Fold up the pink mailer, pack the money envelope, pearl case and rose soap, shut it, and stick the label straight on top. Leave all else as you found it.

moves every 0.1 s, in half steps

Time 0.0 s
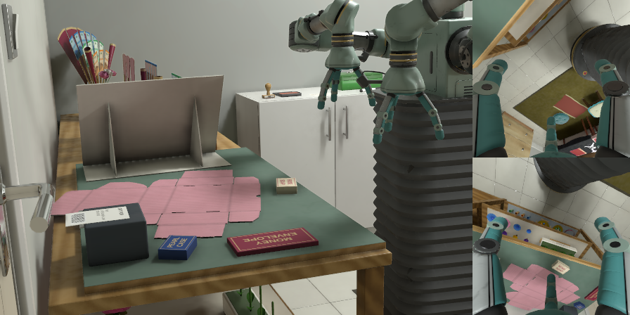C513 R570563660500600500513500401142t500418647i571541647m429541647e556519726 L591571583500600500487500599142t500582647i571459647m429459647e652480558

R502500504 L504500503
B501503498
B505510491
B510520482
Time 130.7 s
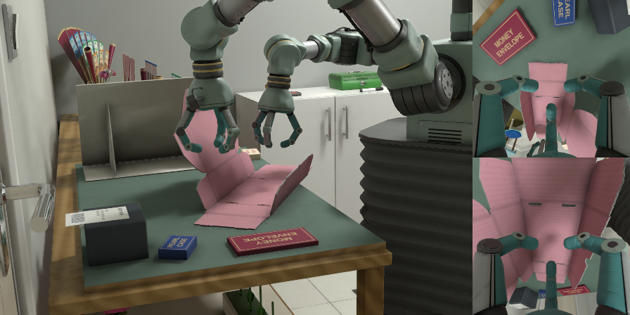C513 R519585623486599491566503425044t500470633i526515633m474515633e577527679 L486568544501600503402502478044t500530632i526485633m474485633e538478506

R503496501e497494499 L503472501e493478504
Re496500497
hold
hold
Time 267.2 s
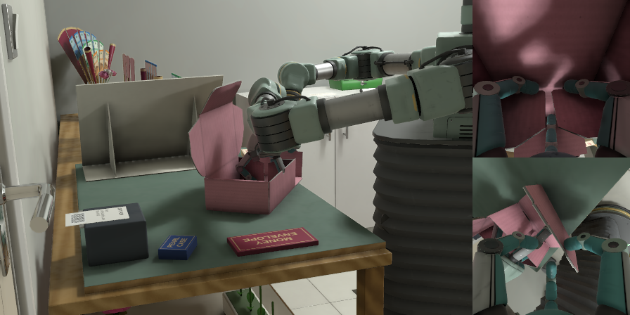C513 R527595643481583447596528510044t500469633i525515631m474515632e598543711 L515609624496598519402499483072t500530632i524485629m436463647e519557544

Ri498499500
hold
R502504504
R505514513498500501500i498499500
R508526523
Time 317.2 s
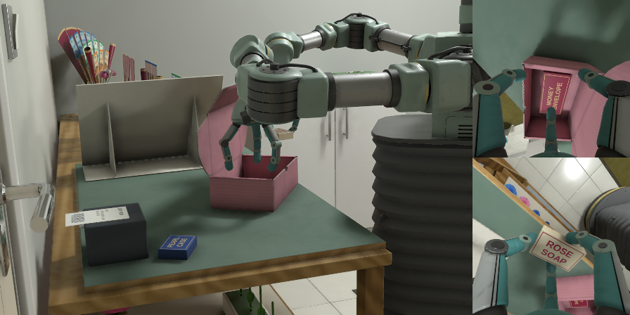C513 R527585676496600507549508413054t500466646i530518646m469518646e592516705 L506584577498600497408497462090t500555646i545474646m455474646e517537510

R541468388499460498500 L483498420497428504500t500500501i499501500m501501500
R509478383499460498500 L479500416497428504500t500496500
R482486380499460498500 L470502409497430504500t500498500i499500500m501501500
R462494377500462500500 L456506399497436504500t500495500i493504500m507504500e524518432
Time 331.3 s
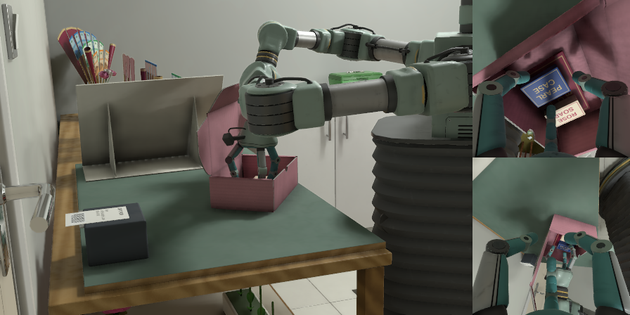C513 R509569648473588460582499443049t500467646i528516646m472517647e587526703 L507597590492600503406491532077t500546646i540477646m460476647e516543519

L493408504
L492408502
L494422501
L496450500
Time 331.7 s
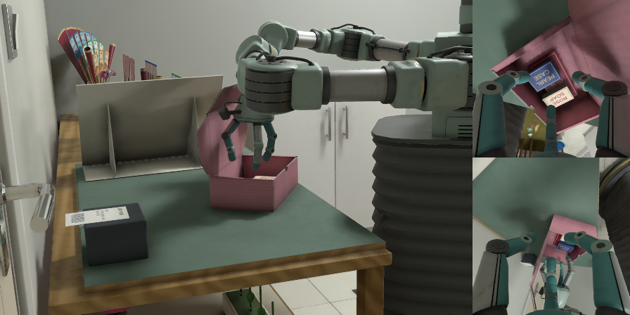C513 R509569648473588460582499443049t500467646i528516646m472517647e587526703 L506583591492600503406491532077t500546646i540477646m460476647e516533520

hold
hold
L502498499
hold
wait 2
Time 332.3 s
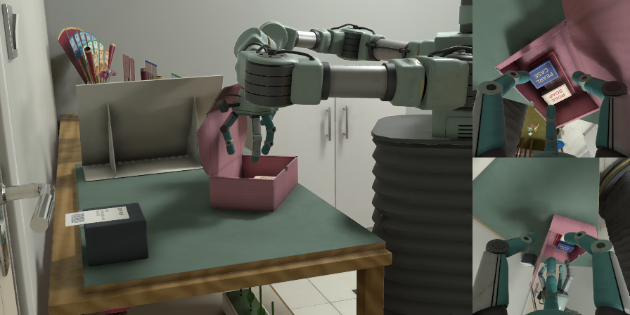C513 R509569648473588460582499443049t500467646i528516646m472517647e587526703 L505580591492600503406491532077t500546646i540477646m460476647e516531520

hold
hold
L504500498
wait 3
L508458482506498499500t500496500i497502500m504502500
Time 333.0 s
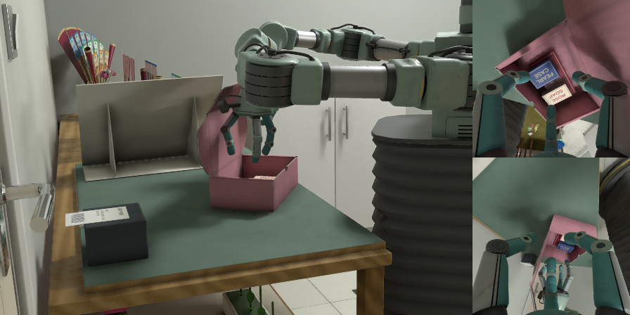C513 R509569648473588460582499443049t500467646i528516646m472517647e587526703 L505581591492600503406491532077t500546646i540477646m460476647e516532520

L515418465511494496500t500488500i490506500m510506500e507476455
L521382452518492495500t500488500i490506500m510506500
L526376444519490494500t500499500i499501500m502501500
L527374446519490494500t500493498i491505498m510506497
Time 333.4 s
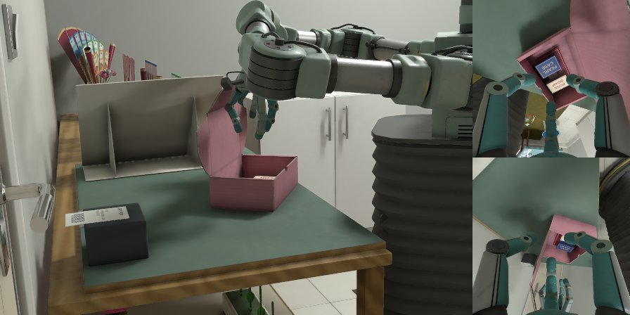C513 R509569648473588460582499443049t500467646i528516646m472517647e587526703 L509563584494599512404491527059t500537646i533481646m468481647e518526512

L526376447519490494500t500497500i497501500m503502500
L524378448518490492500i497502500
L522384449518490492500t500494499i492505498m508505498
L512410452518490492500t500500501i500500501m500500501
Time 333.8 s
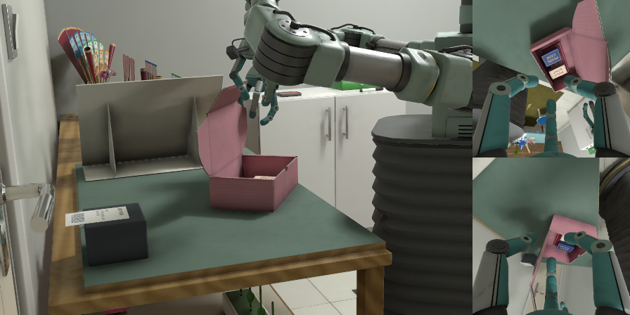C513 R509569648473588460582499443049t500467646i528516646m472517647e587526703 L512544576497597522402492520043t500530646i525485645m475486645e522518501

L498442455517492493500m498499500
L473492460517492493500t500503501m496498501
L452530463517492493500
L434566463518490492500
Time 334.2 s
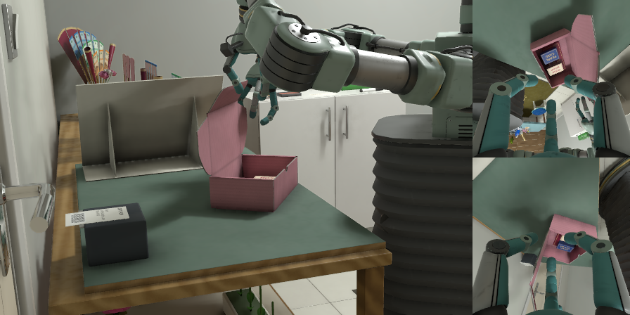C513 R509569648473588460582499443049t500467646i528516646m472517647e587526703 L508542570500595532401495515049t500533647i529483647m472484646e524520493

L425586464518490492500
L420596462518490492500
L420598462518490492500
L419596465518490492500
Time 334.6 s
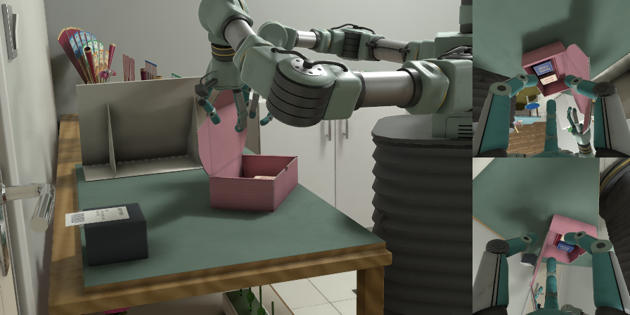C513 R509569648473588460582499443049t500467646i528516646m472517647e587526703 L496556565502591541400498510050t500533647i529483647m472484646e526533486

L420588471517492493500
L422568486511494496500
L431542504508496498500
L455518509
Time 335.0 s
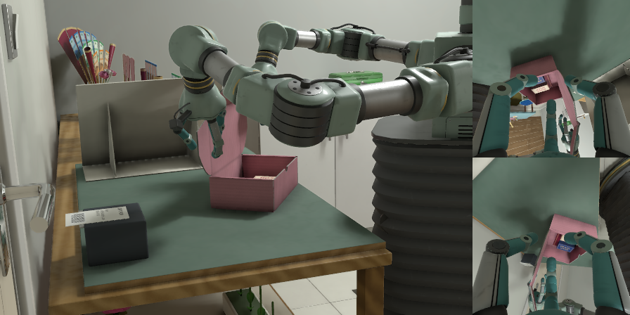C513 R508569648473588460582499443049t500467646i528516646m472517647e587526703 L481569562504587548400502506050t500533647i529483647m472484646e526541486

L477506508
hold
hold
hold
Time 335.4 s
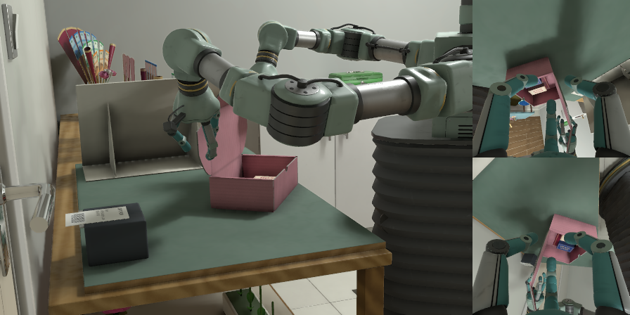C513 R509569648473588460582499443049t500467646i528516646m472517647e587526703 L479569562504587549400501505050t500533647i529483647m472484646e525541488

hold
hold
L504496503
R503498501
L504494503
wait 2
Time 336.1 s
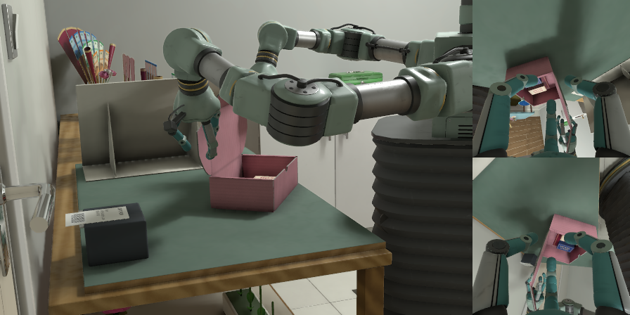C513 R509569648473588460582499443049t500467646i528516646m472517647e587526703 L480569563504587548400501505050t500533647i529483647m472484646e525541488

R503498501
L503498501
hold
R500498491504504500500 L508498510496494502500
R494496473512514498500 L514496525489486504500
R491496459519524497500 L519496540482476508500
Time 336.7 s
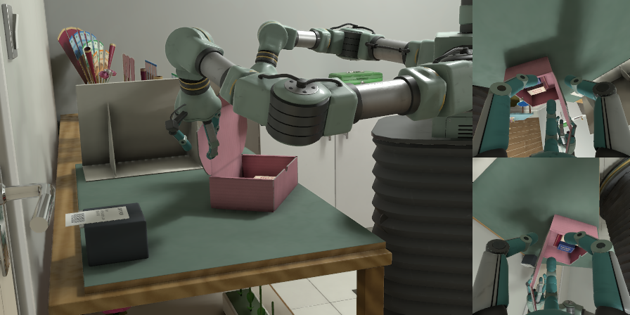C513 R508569647473589462581500441049t500467646i528516646m472517647e586525702 L480569564502588547400501502050t500533647i529483647m472484646e525541488

R490496453520530496500 L521494546480470509500
R491498459517534498500 L518494540484466509500
R494496469509538500500 L515496531491462505500e489508526
R497496479503540501500 L512498521497460504500e494516517
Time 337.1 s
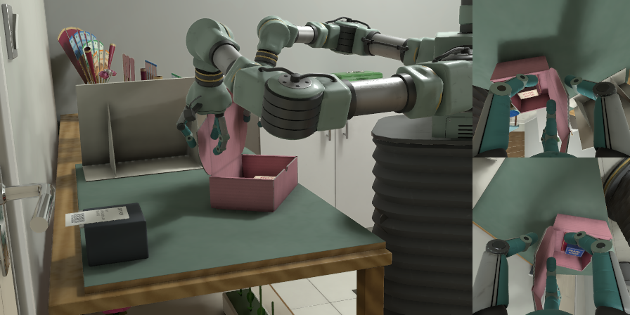C513 R506569641469592477569505428049t500467646i528516646m472517647e580521697 L482569570490592537401496484050t500533647i529483647m472484646e523540492

R498496485500542500500 L509498516501458502500e494516515
R499498487498542501500 L509496513504458500500e498512508
R501498486494542501500 L509496511506458499500
R504496486490542503500 L510494510510458497500
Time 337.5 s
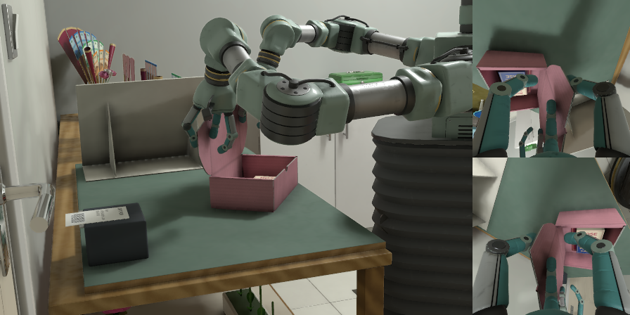C513 R505569638464592484550504413049t500467646i528516646m472517647e579519695 L483569573481592535408496461050t500533647i529483647m472484646e523542494

R507498487489542504500 L512496509511458496500
R508498489486540503500 L514496508513460495500
R507496487484540504500 L514496508514460492500
R508494486481538503500 L516496507516462491500
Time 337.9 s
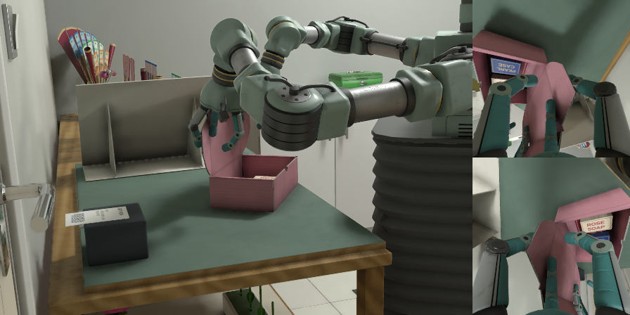C513 R506569636459590486528498404050t500467646i528516646m473518647e579520695 L485569574475590536419502441050t500534647i529483647m473483646e523545493

R509494484478538505500m498499500 L516494509519462489500m497500501
R509494484475536505500 L518494508521464488500
R509494484475536505500t500501500m498498500 L518494508523464487500
R509494484472534504500 L518494508525466486500t500498499m497501500
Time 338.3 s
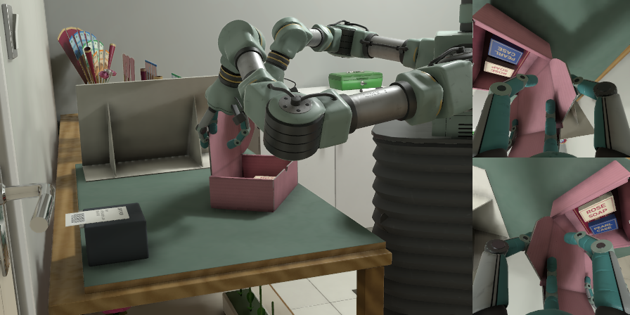C513 R507568634453587484508486401050t500466647i528516646m473517646e579524696 L487568576473587541434514426051t500535647i529483647m472483647e524549493

R509494484470530503500t500502500m497498500 L516494509526470486500t500497499
R507494484467526502500t500503500 L515494510529474482500m497501500
R507494487464522501500 L515494510530478479500m497501500
R506494485463520502500 L516494512531480478500t500496500m498501500
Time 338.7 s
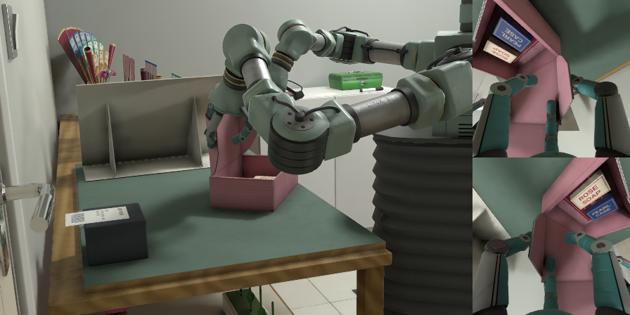C513 R507567631449583477493469405051t500465647i528516646m471515646e581529699 L489567577474583549448531420052t500535647i529483647m471484647e525555491

R505494484461518503500t500504499m499501500 L516494512532482480500
R507494476463512502500t500504499 L520494519531488481500
R508496464464504506500t500504499m501501500e508548507 L526494527531496485500t500496499
R507496462472498507500t500504499 L527496528525502488500m500500499
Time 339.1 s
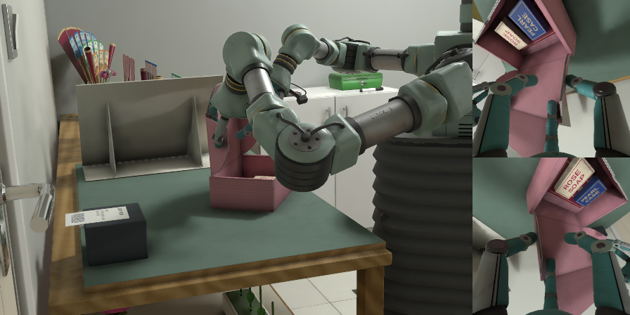C513 R508566627445576465486450414051t500466647i528516646m470516647e583537701 L492566580478576561459550424051t500533647i529483647m470484647e527562491

L521498521m501499500
Lm502499500
hold
hold
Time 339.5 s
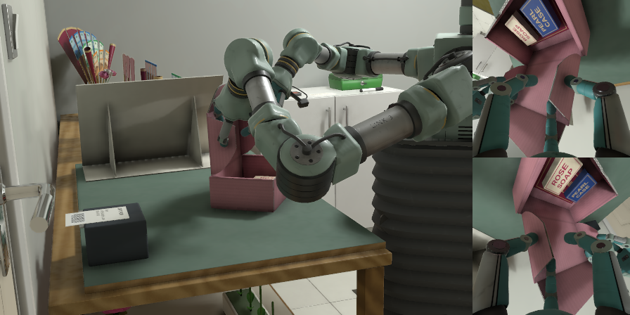C513 R508566624444572459488444418050t500467646i528516646m471516646e584540702 L494566582481572567460556428050t500532646i529483647m471483647e528566492

hold
R528470517t500498500i504503500m497502500 L512470473t500502500i503498500m497498500
R549444535t500488500i512507500m490507500 L519444444502500499500t500512500i511494500m489494500
R561426549496502497500t500476500i518511500m481511500 L521426427503498496500t500524499i517490500m481489500
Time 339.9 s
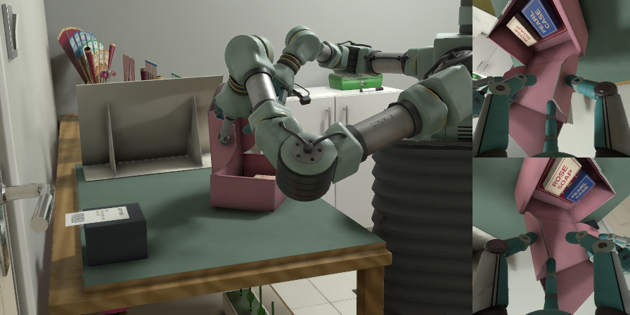C513 R511563626444572459488444418058t500463647i532519646m468518647e586538704 L495563579481572567460556428058t500537647i532481647m468481647e529564489

R554430548492504493500t500470498i520511500m479512500 L514428431504496491500t500531498i520489500m476486499
R525446546480508484500t500477498i514508500m485508500 L494444451505492477500t500523498m485491499
R495462544469514473500t500494500m493504500 L469462469509486458500t500506500m493496499
R471476539460518465500t500503501 L454476487512482448500t500496501m499500500
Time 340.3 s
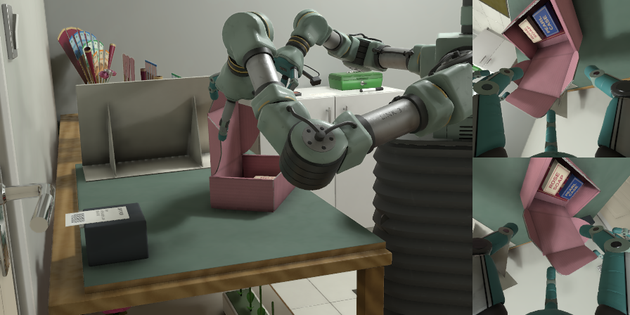C513 R517553633447572454481438424107t500434645i551529647m448530647e593535708 L496553569486572568469562428107t500566645i551471647m448469646e529558484

R461484537456520462500t500505501 L448484497512480443500
R459486534454520462500 L447484499512480443500
R460486531455520463500t500501500 L450486500512480443500
R460486531455520463500t500501500 L450486500512478443500
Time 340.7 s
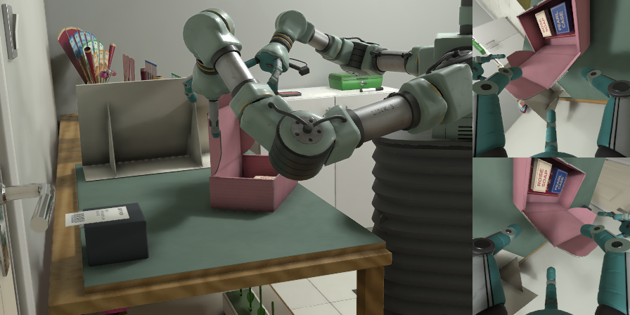C513 R510551639457569442458428445105t500439646i552530647m448530647e591538707 L487551569502569573500573431104t500560646i552470647m448470646e526555490

R460488531455522463500 L448488501514478442500
R458488532455522463500 L448488501514478442500
R462490530457520464500 L452488499514480447500
R473490522469514473500 L466492500509486463500
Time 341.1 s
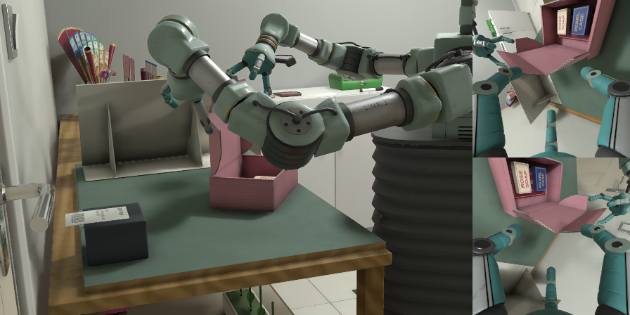C513 R503549644463561430438428470104t500440646i552530647m448530647e587541704 L478549570514560578532572439104t500560646i552470647m448470646e522552497

R486494512483508486500
hold
hold
hold
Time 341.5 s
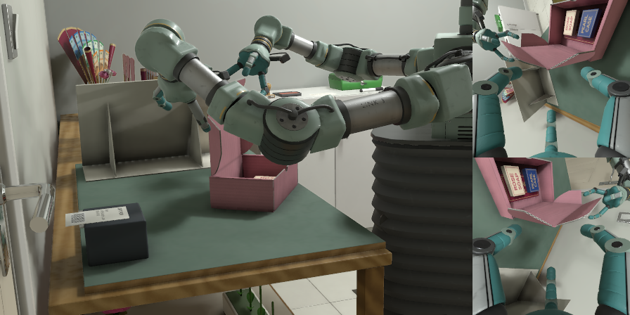C513 R501549645464558426432430478104t500440646i552530647m448530647e586541703 L476549570517557580540570441104t500560646i552470647m448470646e522551498

hold
hold
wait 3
R489508492495502491500 L495508512499496489500
R475520484491504487500 L488520527498494483500
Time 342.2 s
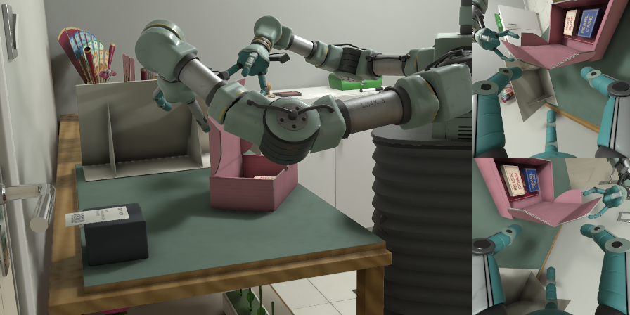C513 R501549645465557426431431479104t500440646i552530647m448530647e586541703 L475549570517557580542569442104t500560646i552470647m448470646e522551499

R468526467490504485500 L495526544498496480500
R474526453491502489500 L508524552499498487500
R495516446493502492500 L529516548501498490500
R513508445494502494500 L544508538502498492500
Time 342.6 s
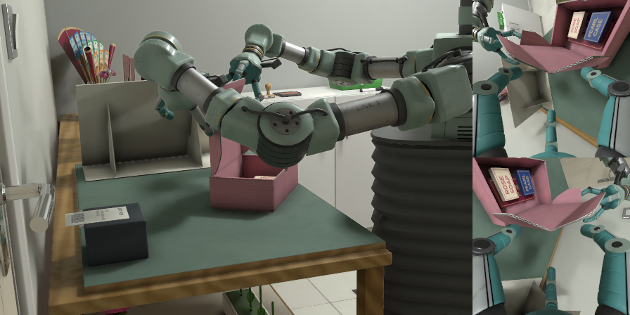C513 R497554638468556424426435483104t500440646i552530647m448530647e581544699 L476554578521556580549565442104t500560646i552470647m448470646e520554504

R526502447496500502500 L550502529504502498500
R527498449500494509500 L554500527504506507500
R523498446506488515500 L551498531505512518500
R518496449511484519500 L548496533504514523500
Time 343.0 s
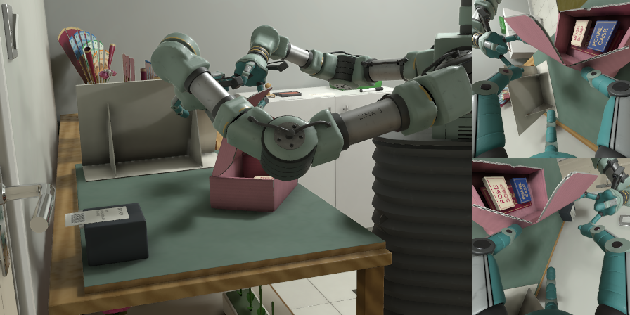C513 R500554629468555423430432480104t500440646i552530647m448530647e581546699 L485554583521555581544568442104t500560646i552470647m448470646e522560504

R513496461509488516500 L532496526503512519500
L520496516t500499501
hold
Rt500502501
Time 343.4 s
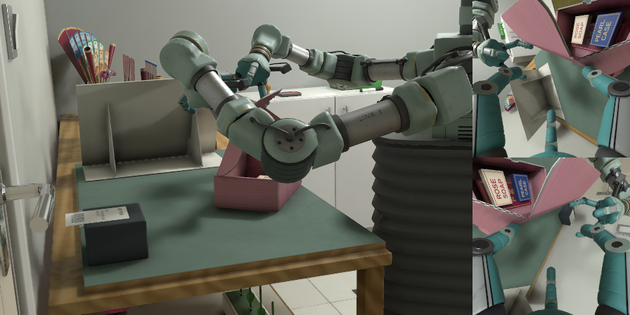C513 R501554626468556424434429475106t500437646i552530647m448530647e580546698 L487554585521556580537571440106t500563647i552470647m448470646e522561504

Rt500503501
Rt500504501 Lt500496500
R508500493504496507500t500511500i493496500m506497499 L513500502500504509500t500489500i493504500m508504500
R519504485515486519500t500514500i490494500m509495500 L525502500499514523500t500486500i490505500m511506500e502504499
R530506479526478527500i490494500m510494500 L535506501494522535500i490505500m511506500e503500494
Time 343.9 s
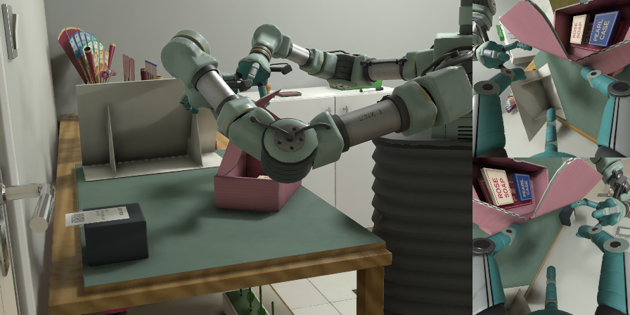C513 R502554626468557424436428473100t500440646i549528647m451528647e580545698 L488554585521557579534572439099t500561646i548472647m451472646e522561504

R532508475531476527500t500511500i490494500m510494500 L539508501492524539500t500488500i490506500m511506500e502498495
R529510477531480519500t500497500i490494500m510494500 L538510502487520535500t500502500i490506500m510506500
R525514479530484513500t500497500i498499500m503498500 L533514502484518529500t500501500i498501499m502501500
R523516483532486508500t500501500i495498499m505497499 L529516502480514525500t500499500i496502499m504502499
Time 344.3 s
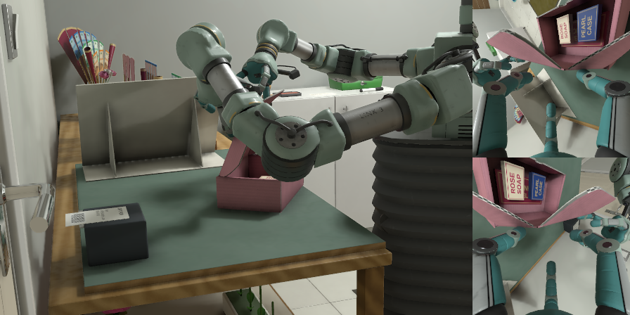C513 R506556623470566431451427452076t500447646i537521647m463521647e580541698 L493556584518566573510573432075t500553646i536479647m464479647e522559502

R521516488531490503500t500508500i492496498m508496498 L522516499476510522500t500492500i493504499m507504499
R519516489533494498500t500509500i490494498m509495498 L520516498471506518500t500491499i491505498m509505498
R517516489534496495500t500509499i490494498m510494498 L518516499470502516500t500492499i491505498m509506498
R514518488538502490500t500503500i496498500m504498500 L516516500465498515500t500497500i497502499m504502499
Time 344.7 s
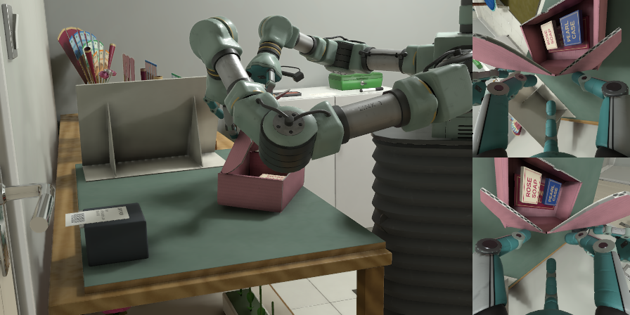C513 R509559621473579445455439435056t500457646i527516645m472516645e577534696 L497559584512579560497561421057t500544645i528483645m472484645e521554501

R510520490540508485500 L514518501460492511500m501501500
R511520491536512487500 L516518500465490510500
R518518492525506495500t500506500i498498500m503498500 L521520497476494511500t500494500i496503500m503502500
R526520490515500503500t500508499i497497499m505497499 L529520495489500513500t500492499i495504499m504503499
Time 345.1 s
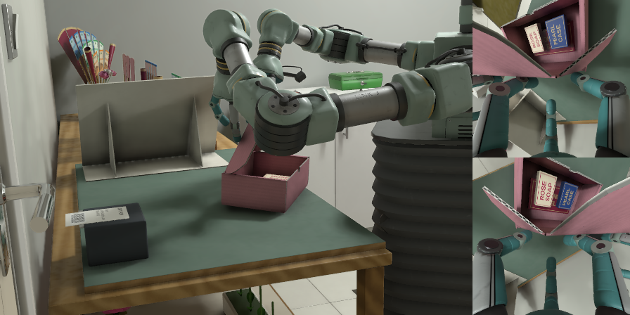C513 R511563620477590463448456427052t500459646i525516645m474515645e573526691 L499563584504590544497544410053t500542646i526484644m474485645e520548504

R531518490509496509500t500508499i496496499m505497499 L530520493496504514500t500492499i495504499m505503499
R526516490507494508500i494496499m506496499 L529516495499506510500t500497501i509496502m492495502
R520514491t500502500i498497500m503498500 L522516499i513495504
Rt500498501i502498501m499500501 Lt500500502i516495503m492495502
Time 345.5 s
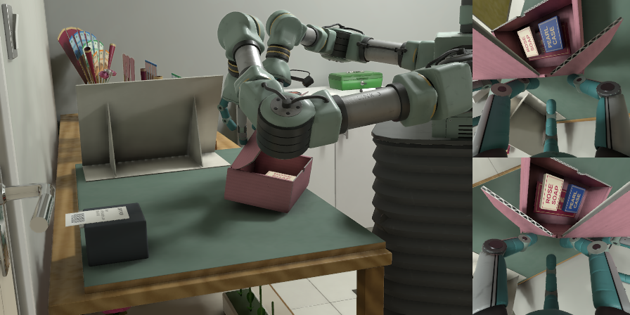C513 R515565619474591467452458423037t500467644i519512644m480511644e574526691 L502566582499591542492542409051t500537646i524483645m471483646e521549501

Rt500496503i515507503m488507503 L508506502i515497503
Rt500495503i517508503m488507502 Li514498502
Rt500495503i514507502 Li511501501
Rt500495502i510504501 L505502502501500502500
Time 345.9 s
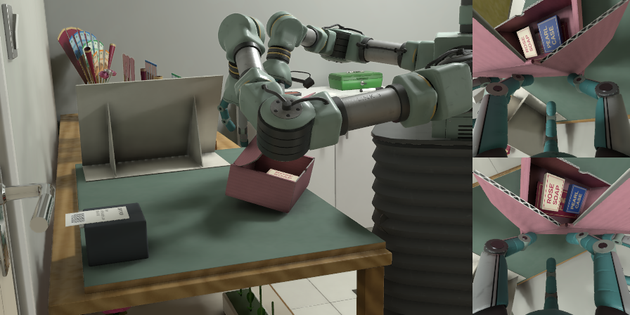C513 R515566619474591467452458423056t500465647i531519646m469518647e574526691 L503566582500591542492542410060t500538647i533478647m468482646e521550501

R504502498t500495501m499501500 Li508503500
L504500503t500497499i506503500
Lt500499499i504504500
R503498501500500500500i503500500 L503498501t500500499i503504500
Rt500496500i502499500 Lt500501500i502504500
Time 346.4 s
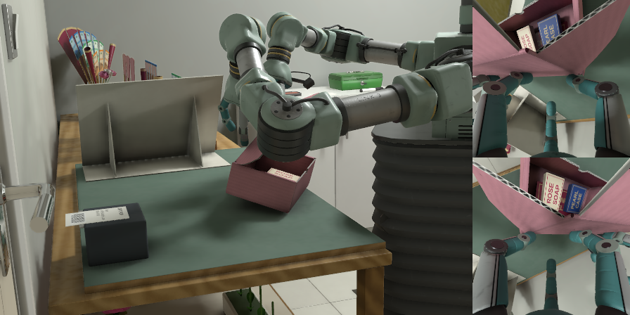C513 R515566618474590466452458423060t500464647i535521647m468519647e574527692 L503566582499591543492542410060t500536646i537479647m468482646e521550501

Li501504500
Ri500498500 Li500504500
Rt500501500i499497501 Li499504500
Rt500503500 Li498504500
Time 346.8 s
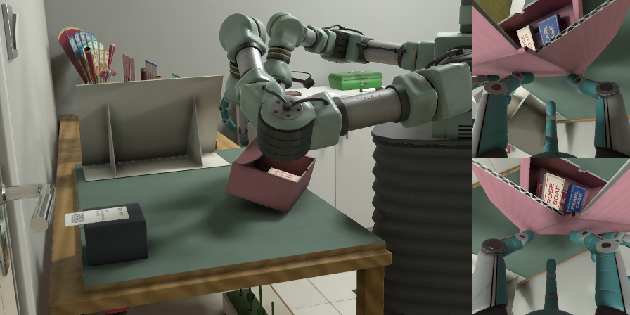C513 R515566619474591467452458423062t500460647i535521647m468519647e574526692 L503566582499591542492542410059t500537647i535481647m468482646e521550501

R502500499i499496500 L502500499
Rt500503499i499496500 L503500501i498503500
hold
Ri499497500
R504500498t500502500
Li500500501
hold
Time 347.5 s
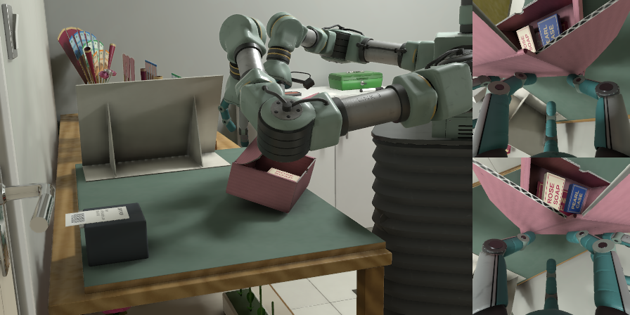C513 R515566619474591467452458423058t500463647i532517647m468519647e574527692 L503567583499591542492542410057t500537647i532484647m468482646e521551501

Rt500499500i504501500m497502500 L502498499t500503500i503498500m497498500
R496500500t500491500i510505499m492504500 L496498500t500509500i509494500m492495500
R490500503t500489500i512506499 L489498501i511493499
R484498509t500492500i511506499m495503500 L483498502i510493499
R483498511t500498500i508504500 L481498503i505496499
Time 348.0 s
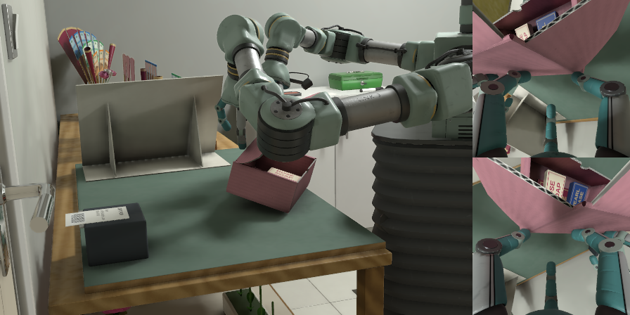C513 R514567619474591467452458423076t500453647i540523646m461522647e574527691 L501567583499591542492542410076t500545647i541477647m461477646e521550501

R483498511 L479496503i499499500
R483496511 L480496502i497501500
R483496511i502501500 L480494502
R484494513i501500500 L481494499
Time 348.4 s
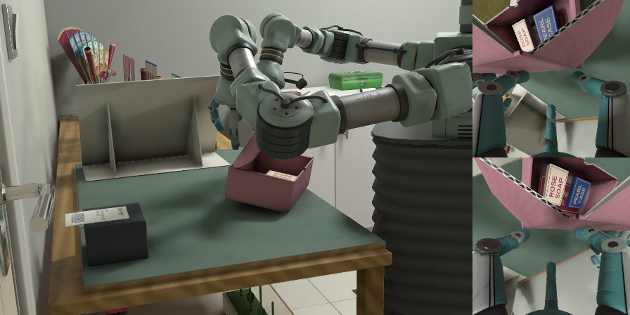C513 R510567621474591467452458423079t500454647i544525646m461523647e573527691 L498567583499591542492542410076t500546647i541476646m460477646e520549502

R487492514i500499500 L481492499
R488490516i499499500 L482492496
R488490516i498498500 L482492496
R487490518 L481490494
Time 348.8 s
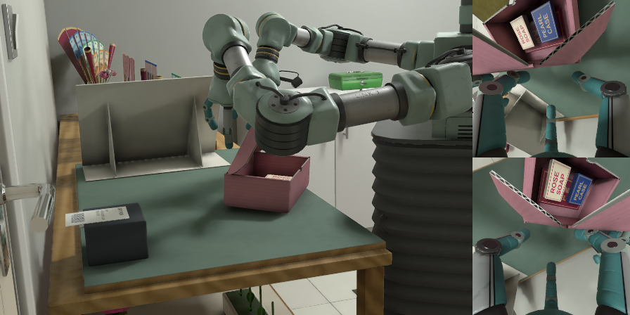C513 R508566623474591466452458423078t500454647i542524646m461523647e573526691 L494566583499591542492542410076t500546647i540477646m460477646e520548503

R489486526i499498501 L476484486
R491480537i499499501 L471478477
R492474548496502500500 L468472467503498496500
R494472551489506497500i499500500 L468472463509494491500
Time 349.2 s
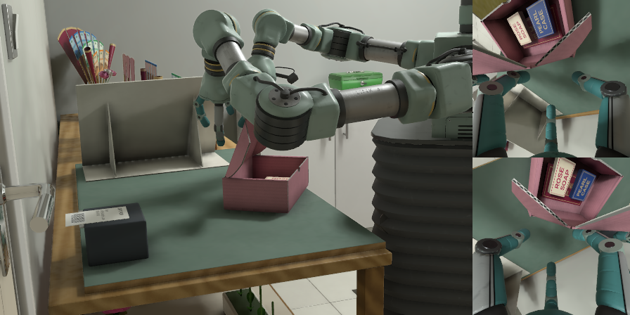C513 R506563629474590466452458423076t500454647i540523647m461523647e575525692 L489563579500590543492543410076t500546647i540477646m460477646e520545502

R499474548477510495500 L473472463515490482500
R503476542467512493500 L480476463522486474500
R507480537458514491500 L486480467527482469500
R509480534456516490500 L491482466529480466500
